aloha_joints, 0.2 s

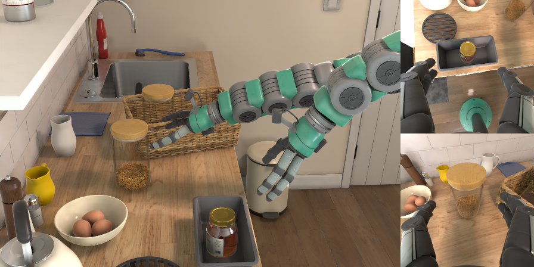R joints 30 11 -33 13 20 6 126, 913 -91 167, 89 -8 -44, -9 -100 0, 119, tips 0 -69 146, 12 67 146, -12 67 147. L joints -3 2 -1 25 3 13 90, 648 174 217, 57 -3 -82, -5 -100 0, 116, tips 0 67 146, 12 -66 146, -12 -66 146. Camera 717 1039 745, 8 -89 -45, -100 -9 0
[-0.053, 0.032, -0.022, 0.440, 0.049, 0.227, 1.567, 0.92, 0.000, 0.067, 0.146, 0.012, -0.066, 0.146, -0.012, -0.066, 0.146, 0.520, 0.185, -0.578, 0.228, 0.348, 0.101, 2.201, 0.94, 0.000, -0.069, 0.146, 0.012, 0.067, 0.146, -0.012, 0.067, 0.147]

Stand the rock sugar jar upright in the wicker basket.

[-0.053, 0.032, -0.021, 0.440, 0.049, 0.226, 1.567, 0.92, 0.000, 0.067, 0.146, 0.012, -0.066, 0.146, -0.012, -0.065, 0.147, 0.574, 0.198, -0.593, 0.201, 0.255, 0.114, 2.287, 0.89, 0.000, -0.064, 0.147, 0.012, 0.063, 0.147, -0.012, 0.063, 0.148]
